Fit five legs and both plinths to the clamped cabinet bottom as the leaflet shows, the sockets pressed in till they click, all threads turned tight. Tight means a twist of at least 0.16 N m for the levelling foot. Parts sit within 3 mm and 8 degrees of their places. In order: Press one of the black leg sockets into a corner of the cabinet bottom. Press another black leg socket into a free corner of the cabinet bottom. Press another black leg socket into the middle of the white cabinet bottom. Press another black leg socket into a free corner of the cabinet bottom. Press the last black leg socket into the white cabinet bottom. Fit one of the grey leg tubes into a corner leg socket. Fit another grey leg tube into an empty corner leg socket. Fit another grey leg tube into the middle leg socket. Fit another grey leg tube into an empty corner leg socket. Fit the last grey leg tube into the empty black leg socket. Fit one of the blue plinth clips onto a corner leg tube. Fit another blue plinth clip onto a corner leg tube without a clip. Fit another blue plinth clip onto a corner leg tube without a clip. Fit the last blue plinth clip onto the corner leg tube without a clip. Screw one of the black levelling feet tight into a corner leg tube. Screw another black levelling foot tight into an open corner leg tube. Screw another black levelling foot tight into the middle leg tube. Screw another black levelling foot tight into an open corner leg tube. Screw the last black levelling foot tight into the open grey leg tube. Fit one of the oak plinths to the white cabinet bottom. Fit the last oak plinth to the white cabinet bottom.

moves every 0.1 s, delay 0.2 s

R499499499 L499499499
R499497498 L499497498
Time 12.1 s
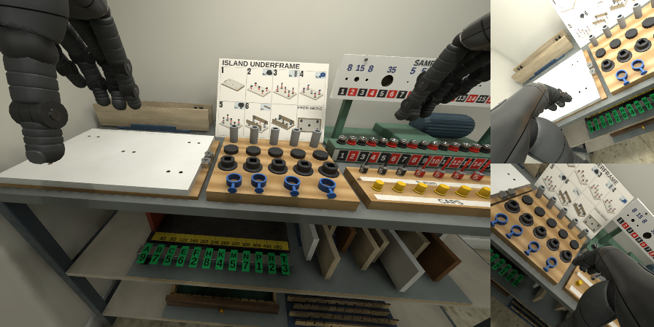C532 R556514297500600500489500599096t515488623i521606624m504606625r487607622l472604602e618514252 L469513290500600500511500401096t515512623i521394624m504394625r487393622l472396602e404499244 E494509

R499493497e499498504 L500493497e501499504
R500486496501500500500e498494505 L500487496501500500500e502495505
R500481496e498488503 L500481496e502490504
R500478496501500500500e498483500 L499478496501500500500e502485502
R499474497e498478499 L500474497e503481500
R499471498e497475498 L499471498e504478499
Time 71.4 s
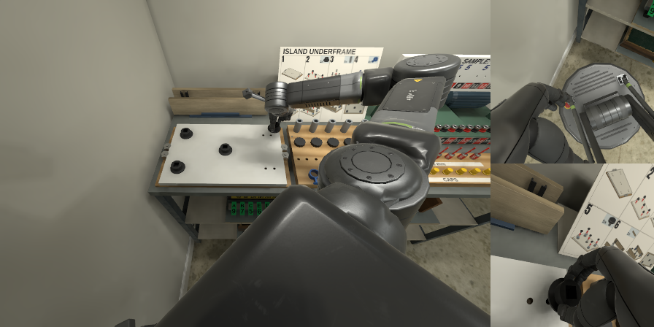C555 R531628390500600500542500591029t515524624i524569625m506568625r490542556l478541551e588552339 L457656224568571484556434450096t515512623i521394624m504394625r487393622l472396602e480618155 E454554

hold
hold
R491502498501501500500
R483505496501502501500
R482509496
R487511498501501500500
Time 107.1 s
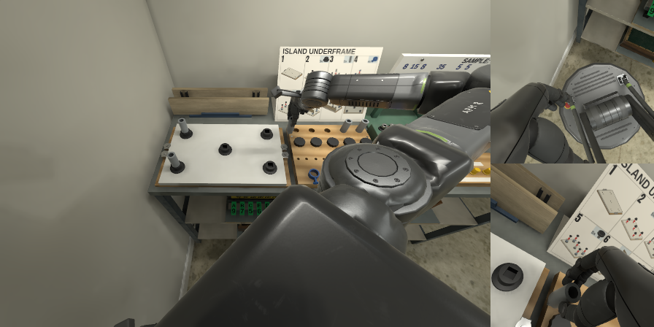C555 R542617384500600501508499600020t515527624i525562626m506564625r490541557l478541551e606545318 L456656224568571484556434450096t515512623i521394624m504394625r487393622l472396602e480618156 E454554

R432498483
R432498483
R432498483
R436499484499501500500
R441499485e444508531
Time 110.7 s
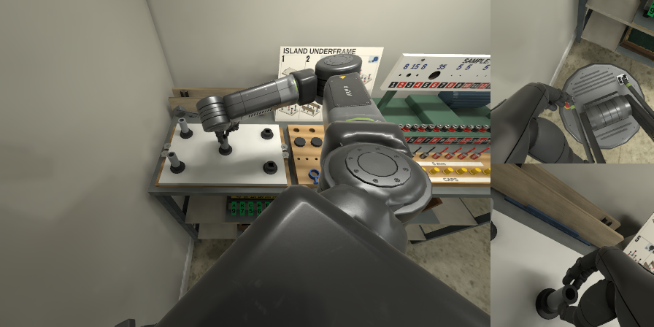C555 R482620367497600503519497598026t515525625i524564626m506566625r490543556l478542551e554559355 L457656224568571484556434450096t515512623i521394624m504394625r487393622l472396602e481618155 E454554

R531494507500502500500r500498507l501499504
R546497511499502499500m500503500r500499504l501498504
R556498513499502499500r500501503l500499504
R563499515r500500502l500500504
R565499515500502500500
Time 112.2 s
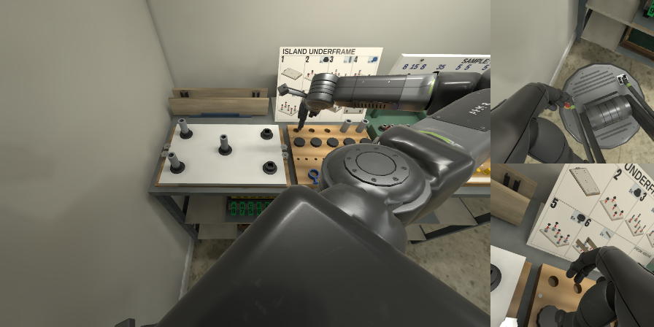C555 R557617385499600501528499596047t515515625i524578625m506578625r490540566l478539560e608543314 L456656224568571484556434450096t515512623i521394624m504394625r487393622l472396602e480618156 E454554

R565503515500502500500e506492482
R564504515500503500500e504495488
R560504514500503499500
R551505512500502499500
R538505509
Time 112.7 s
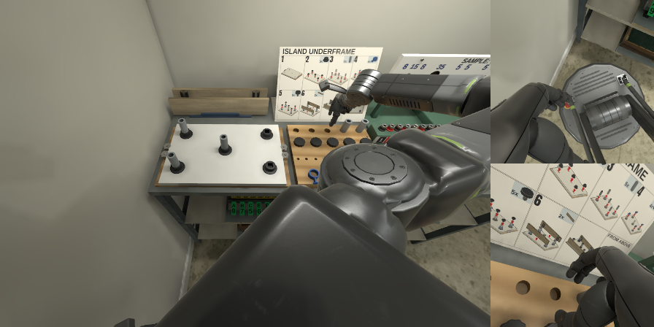C555 R589619393499600501532500595047t515515625i524578625m506578625r490540566l478539560e612539304 L456656224568571484556434450096t515512623i521394624m504394625r487393622l472396602e480618156 E454554

R525504506500501499500
R512502503
hold
R499499500
hold
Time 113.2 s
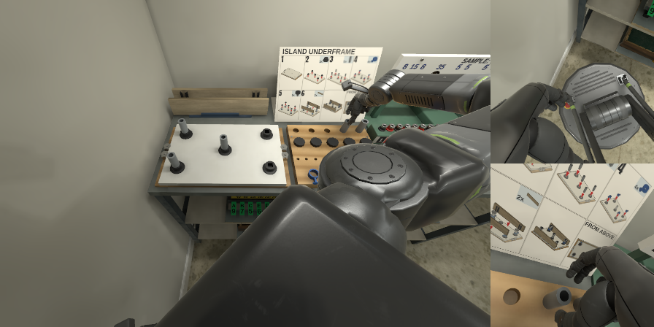C555 R607622397500600500534500594047t515515625i524578625m506578625r490540566l478539560e611539304 L456656224569571484556434450096t515512623i521394624m504394625r487393622l472396602e480618156 E454554

hold
R498506500500501500500t500505500i500495500m500495500
R498513500
R498517500t500505500m500495500
R499515500t500505500i500496500m500495500
R499510500t500504500i500496500m500495500
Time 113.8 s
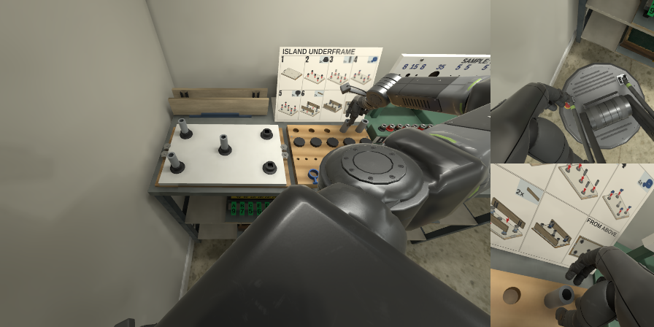C555 R607626397500600500534500594039t515519625i524574625m506573625r490540566l478539560e611540305 L456656224568571484556434450096t515512623i521394624m504394625r487393622l472396602e480618156 E454554

Rt500505500i500496500m500495500
R499499499500500500500t500505500i500496500m500495500
Rt500505500i500496500m500495500
R499498500500499500500t499505500i500496500m500495500
R498498500t499505500i500496500m500495500
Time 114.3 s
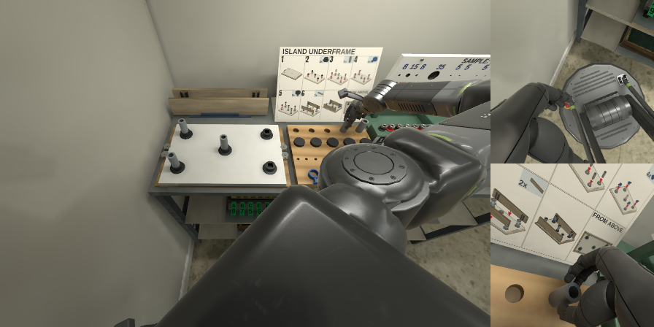C555 R607629397500600500534500594026t516526625i524568625m506566625r490540566l478539560e611541307 L456656224568571484556434450096t515512623i521394624m504394625r487393622l472396602e480618156 E454554

R498493500t499500500i500496501m500501500
R498486500t500503499i500500501m500499499
R499480500t501508498i500499499m500496498r500500499l500500499e503497491
R497478500t501512497i499497498m500494498r500500497l500500497
R491482499t501509498l501500497
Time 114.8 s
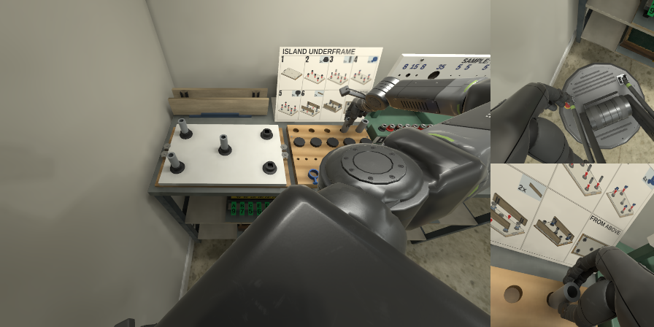C555 R607626397500600500534500594023t515527625i524565626m506565625r490540566l478539560e611540306 L456656224568571484556434450096t515512623i521394624m504394625r487393622l472396602e480618156 E454554

R483487499r500500497
R469491498t500508498r500500497l501501498
R457492497l500500498
R443493496r500500497l500500498
R436494495t500509498i500496499r500500497l500500498
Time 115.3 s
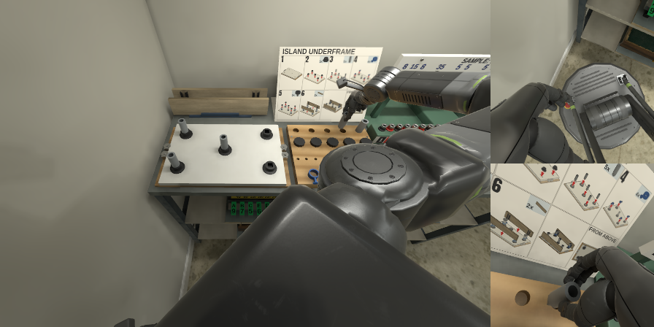C555 R599619396500600500534500594021t516528625i523565625m506564625r490540562l479540556e612539304 L456656224568571484556434450096t515512623i521394624m504394625r487393622l472396602e479618156 E454554

R432495495t500510497l500501498
R431496495t500511497i500495499m500494498r500501498l500501498
R432497495l500501498
R433497495i499495499r500501498l500501498
R432497495
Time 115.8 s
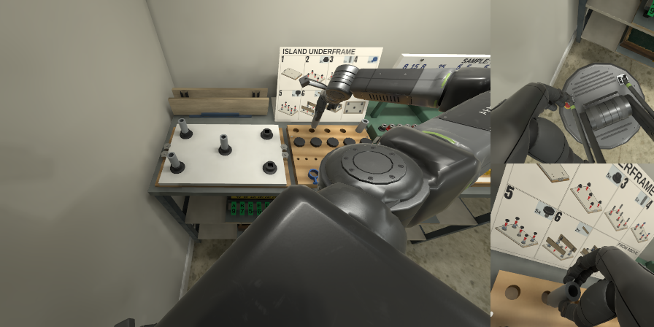C555 R569617394500600501534499594021t516529624i524565625m507564625r490541558l479541553e609541312 L456656224568571484556434450096t515512623i521394624m504394625r487393622l472396602e480618156 E454554

R432497495
R437498495r499501499
R445498496
R458499497
R470499498
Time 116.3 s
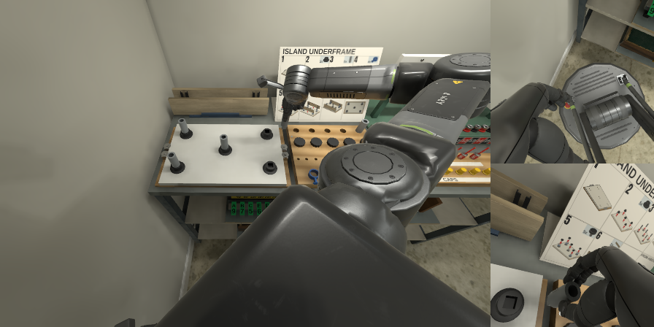C555 R538616391500600501534499594021t515529624i524565625m507564625r490542556l478542551e598547329 L457656224568571484556434450096t515512623i521394624m504394625r487393622l472396602e480618156 E454554

R484499499
hold
hold
hold
hold
R492502497501501500500
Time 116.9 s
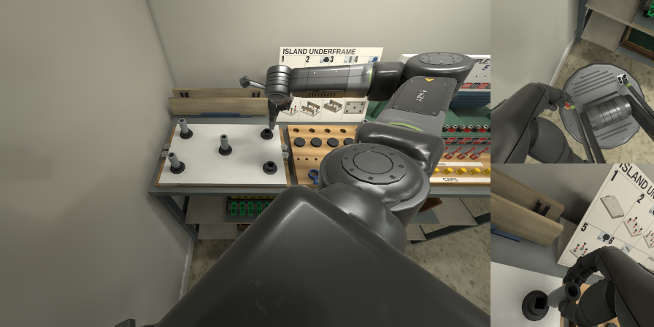C555 R528616390500600500534500594021t515529624i524565625m507564625r490542556l478542551e590550337 L457656224568571484556434450096t515512623i521394624m504394625r487393622l472396602e480618156 E454554

R487506494503501501500
R487509494503500501500
R493510497502500500500
R497509499
R498509500
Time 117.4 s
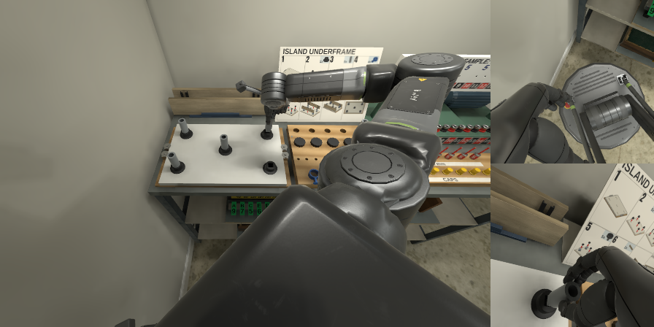C555 R525619389499600503534497594021t515529624i524565625m507564625r490542556l478542551e589551338 L457656224569571484556434450096t515512623i521394624m504394625r487393622l472396602e480618156 E454554

R499509500
R499510500
R499507500
hold
hold
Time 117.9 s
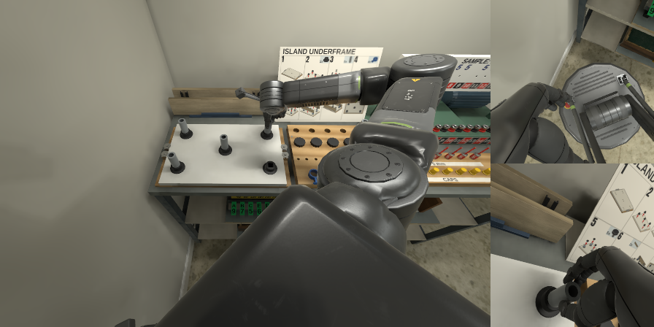C555 R524624388499600504534497594021t515529624i524565625m507564625r490542556l478542551e587552339 L457656224568571484556434450096t515512623i521394624m504394625r487393622l472396602e480618156 E454554

Rt500508499i499496499m500495499r500501500
Rt500503500i500499500m500498500
Rt500499500i500501500m500501500r500499500
R499498499i500502500r500499500
R499490499t500498500i500502500m500502500
R499481500t500498500i500502500m500503500
R501479501t500494500i500505500m500506500r500500501l500499501
R506483501500499500500t500490500i500510500m500511500r500499502l500499504
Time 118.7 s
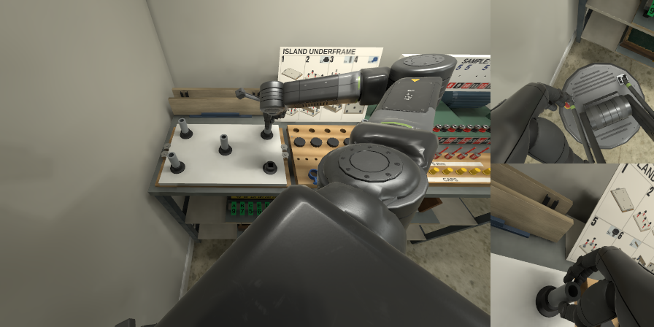C555 R524623388499600504534497594024t515527625i524567625m507566626r490541556l478542551e588552339 L457656224568571484556434450096t515512623i521394624m504394625r487393622l472396602e480618156 E454554

R517489501500497500500r500499506l500499503
R530493502500494500500r500499504l501499505
R545497503500492499500l501499504e535488463
R557498504499490499500r500500502l501499504
R563499505499489499500r500500502
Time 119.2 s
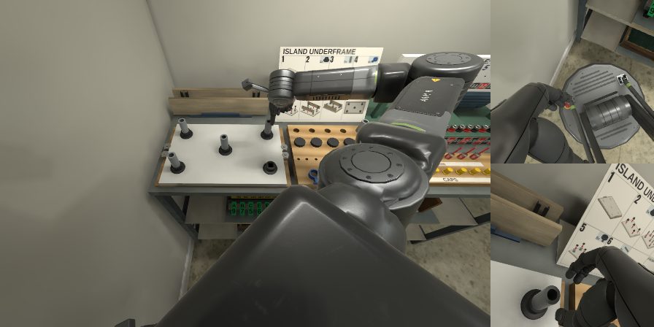C555 R531616389499600504531497595045t515517625i524577626m507577626r490540561l478540555e594548334 L457656224569571484556434450096t515512623i521394624m504394625r487393622l472396602e480618156 E454554

R566500506499488499500r500500502
R565501505499488500500r500500502l500500501
R566502505499488500500r500500502e516484462
R566502505499488500500r500500502e511484469
R564503505500488499500e506484478
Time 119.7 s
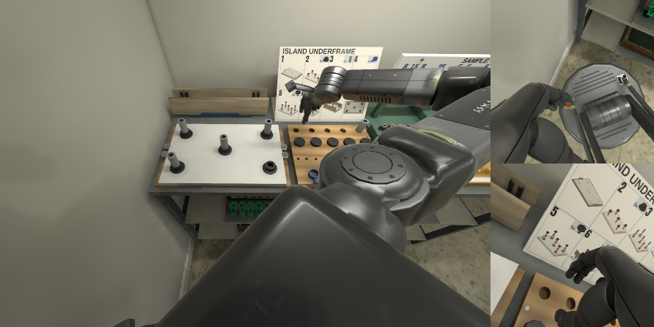C555 R560616392499600502513498599046t515516625i524577626m507578626r490540564l479539559e608540313 L457656224568571484556434450096t515512623i521394624m504394625r487393622l472396602e480618156 E454554

R561503505500489499500e502484487
R557502505500490499500e502493491
R554501505500491499500e505510490
R554503505500490499500
R555504504500490500500
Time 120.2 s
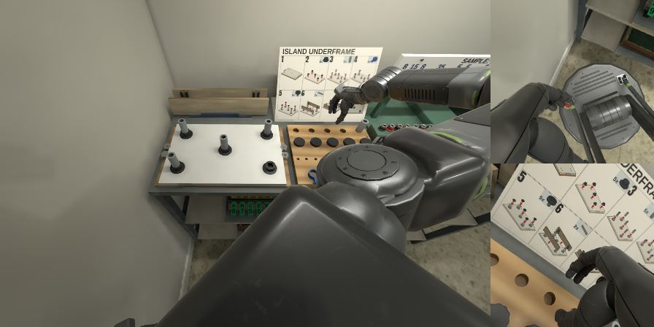C555 R592618394500600500494500600046t515516625i524577626m507578626r490540566l479539559e611534303 L456656224569571484556434450096t515512623i521394624m504394625r487393622l472396602e480618156 E454554

R553505504499489500500
R546506503499490500500
R533506503500492499500
R521505502500495499500
R509502501
